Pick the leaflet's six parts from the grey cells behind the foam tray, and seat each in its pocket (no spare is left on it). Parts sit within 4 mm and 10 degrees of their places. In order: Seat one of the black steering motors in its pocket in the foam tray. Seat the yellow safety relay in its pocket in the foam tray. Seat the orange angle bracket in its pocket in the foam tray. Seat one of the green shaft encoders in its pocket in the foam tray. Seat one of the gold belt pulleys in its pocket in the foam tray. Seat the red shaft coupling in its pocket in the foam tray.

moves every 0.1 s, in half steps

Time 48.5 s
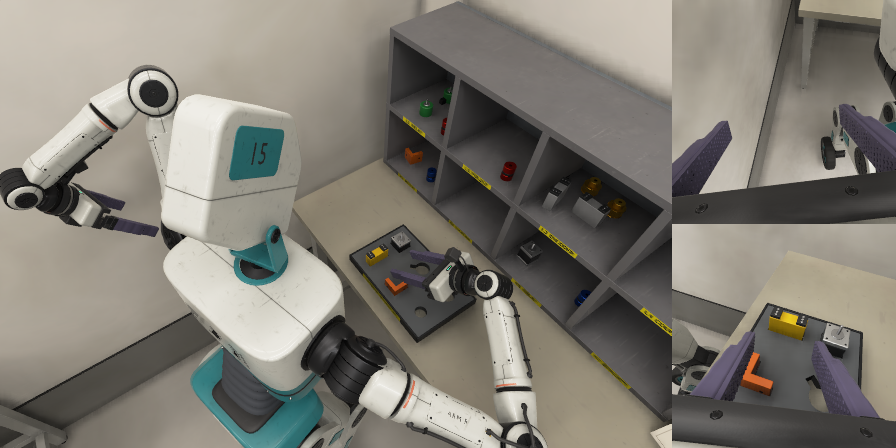C552 R535730401441554560571500570068e572707286 L372690406532585542580500439128e409611420

R533448577497536499500
R537448576499536498500
R539448575499538498500
R538448573500538500500
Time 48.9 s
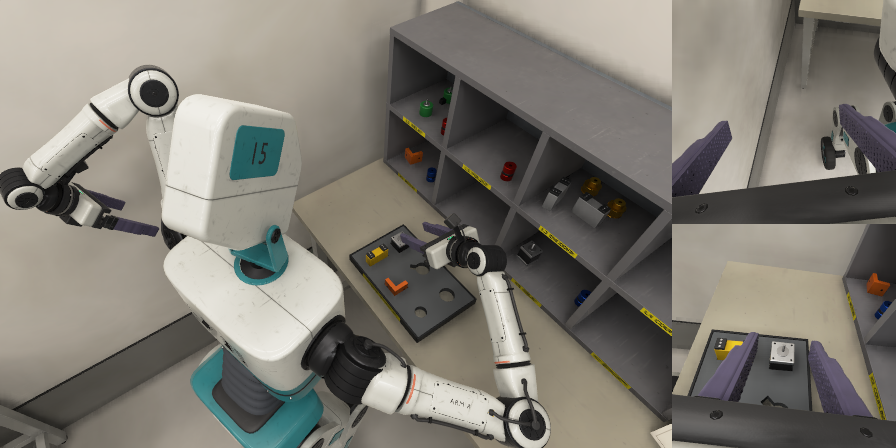C552 R542720415458556571586500551060e576706298 L372690406532585542580500439128e409611420

R539448570500536500500e513480560
R536450569499536498500
R532452565497534499500
R523462553500528500500
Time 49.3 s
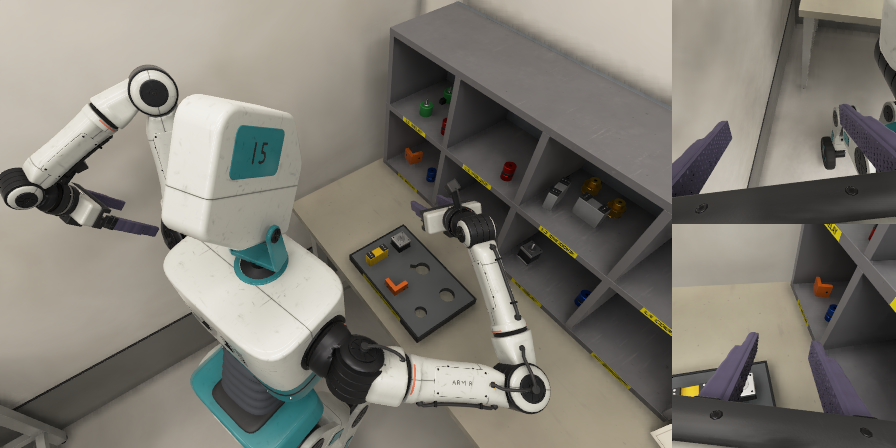C552 R551707433481558580597500523060e578702313 L372690406532585542580500439128e409611420

R517474539500522500500
R509486520500512500500
hold
hold
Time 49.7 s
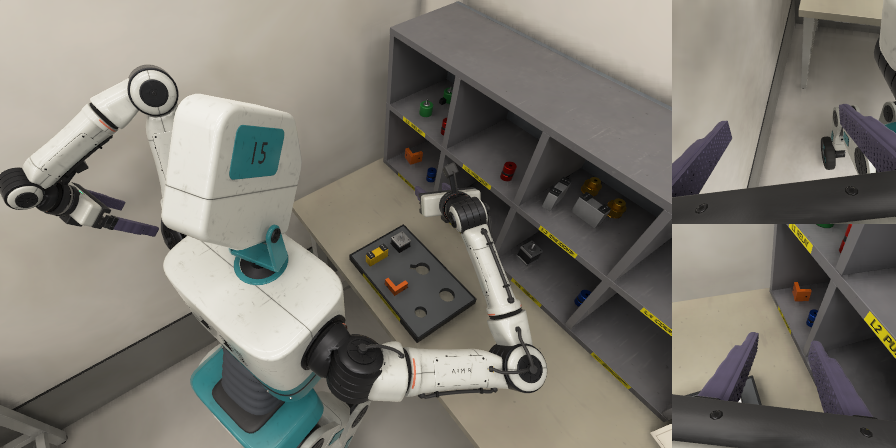C552 R554704438489558581599500513060e579700319 L372690406532585542580500439128e409611420

hold
hold
R500500500 B500500501
B500500511
B500500528
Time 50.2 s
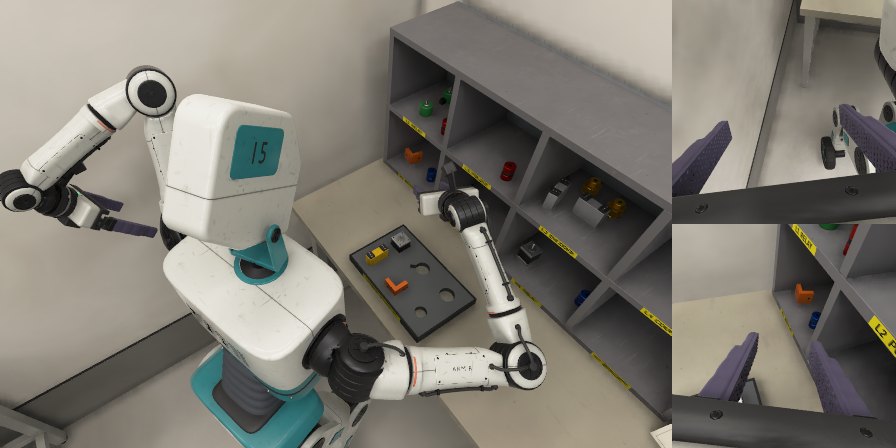C552 R551704440487557581599500516060e579700321 L371690404531585543581500441128e408611420

R498500501 B500500543
B500500547
R498500501 L499500498 B500500540
B500500523
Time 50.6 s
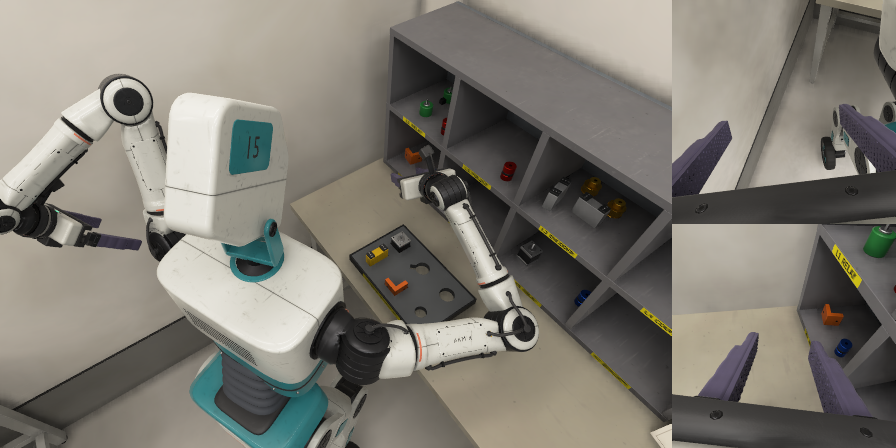C552 R538704452478558579596500527060e580700338 L364690394526585546587500451128e398611413

R502500499 L500500500
R504500498 L501500502
hold
hold
hold
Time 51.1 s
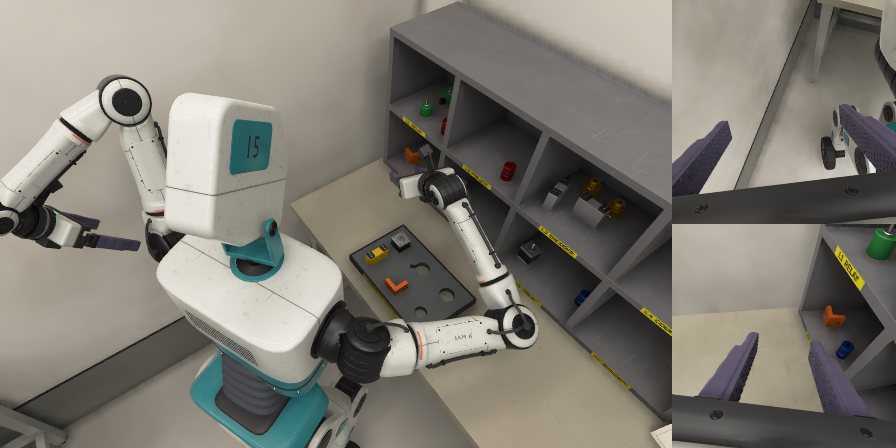C552 R537704453477557578596500528060e580700339 L363690394525585547588500452128e397611413

R504492515500508500500
R511482535500516500500
R512470554499524498500
R516462567497532499500
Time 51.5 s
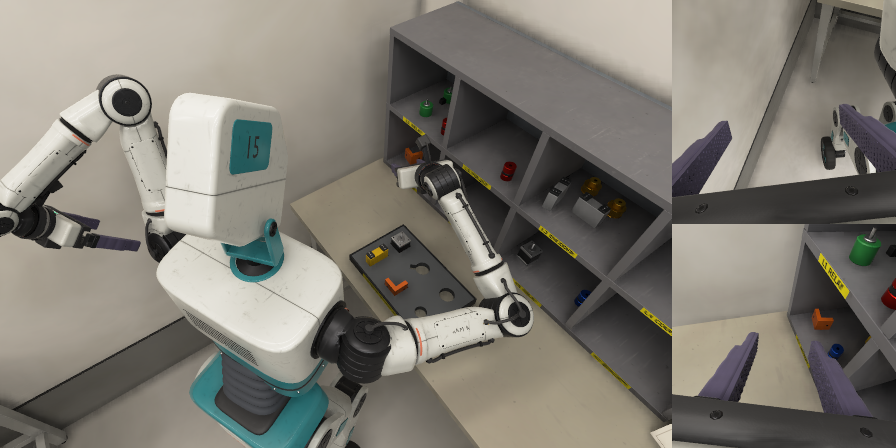C552 R539700460486558580598500518060e578698347 L363690394525585547588500452128e397611413

R516458573498538501500
R515458574500538500500
R515460574502538499500
R516462572502540499500
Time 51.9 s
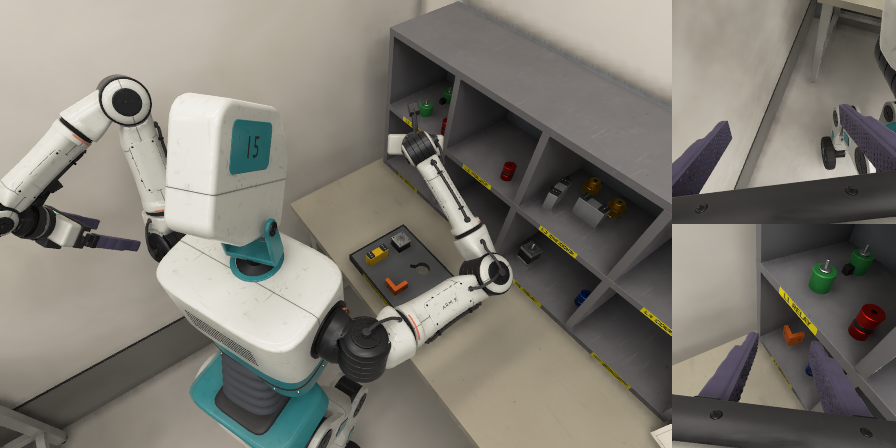C552 R543691476508559581599500489060e570690366 L363690394525585547588500452128e397611413

R514462568502540499500
R512462564502538499500
R514462557502538499500
R515462550503538497500
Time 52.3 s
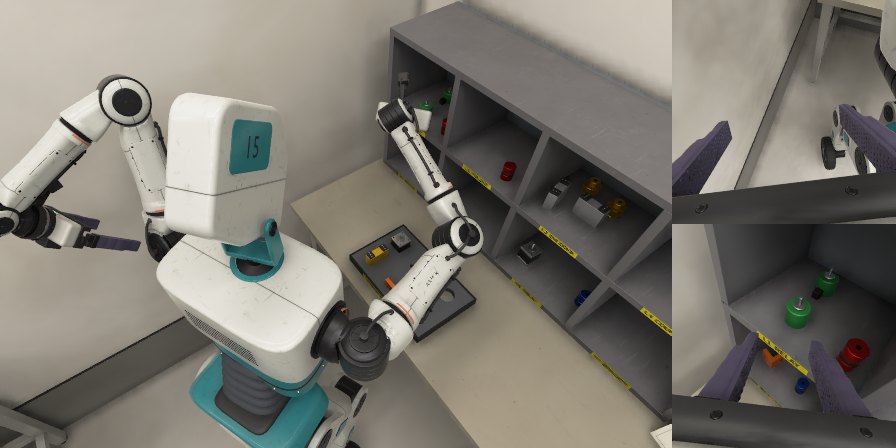C552 R546683490531559575592501461060e556679381 L363690394525585547588500452128e397611413

R512468538503534497500
R511474526504528498500
R510480518504522498500
R507484512504516498500
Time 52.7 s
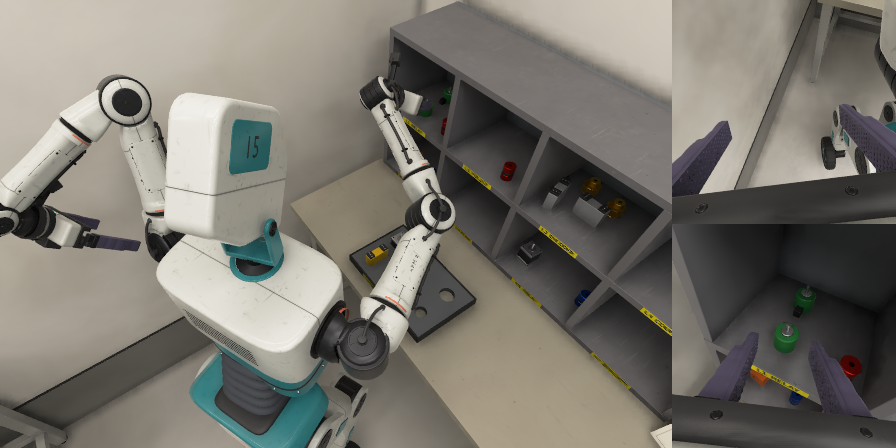C552 R549677497548557567581500442060e542671389 L363690394525585547588500452128e397611413

R502492506502508499500
hold
hold
R513516516500504500500
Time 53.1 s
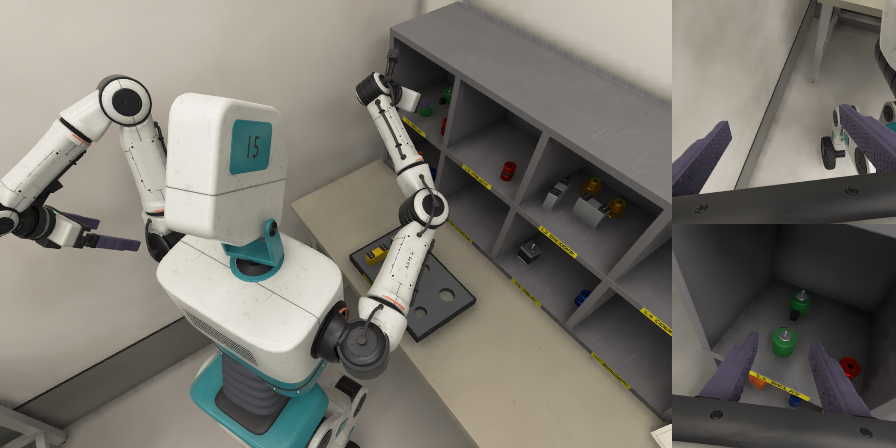C552 R549676497551556565579500439060e540670390 L363690394525585547588500452128e397611413

R526532530500508500500
R532540539499506498500
R532540539501504497500
R527534532502504499500
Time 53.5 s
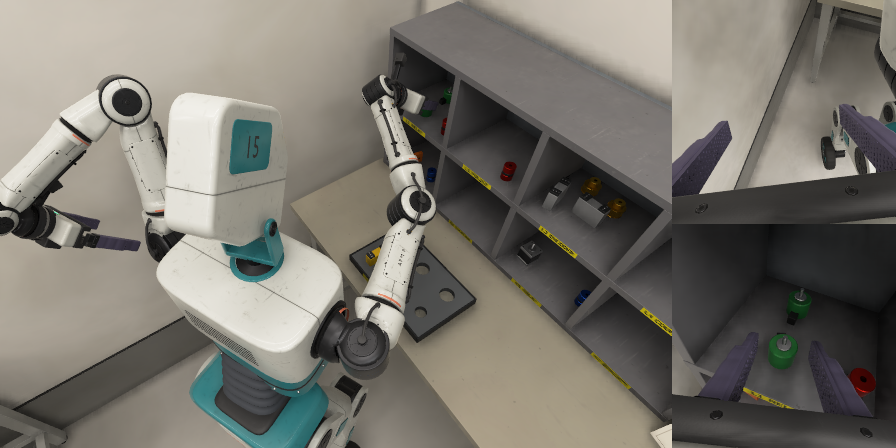C552 R556684505554556563576500435060e533671393 L363690394525585547588500452128e397611413

R521524524
R510512513
hold
R500500500
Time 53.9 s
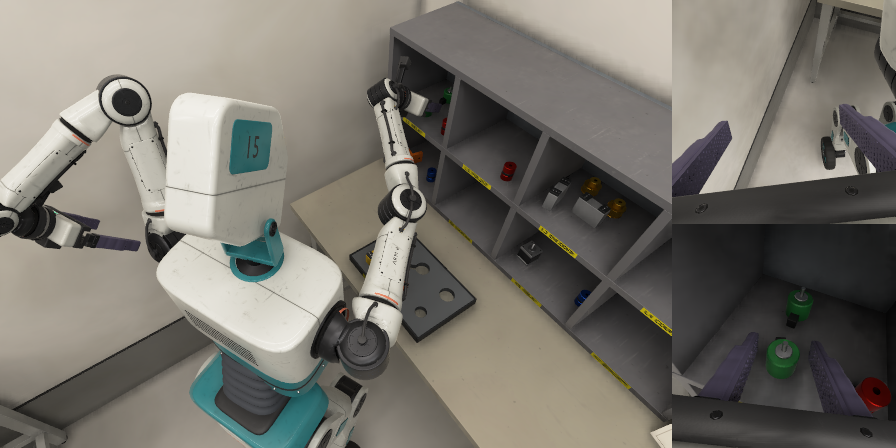C552 R559687508555556562575500434060e529672395 L363690394525585547588500452128e397611413

R500500500500500500460
R500500500500500500460
R500500500500500500460
hold
R500500500500500500461
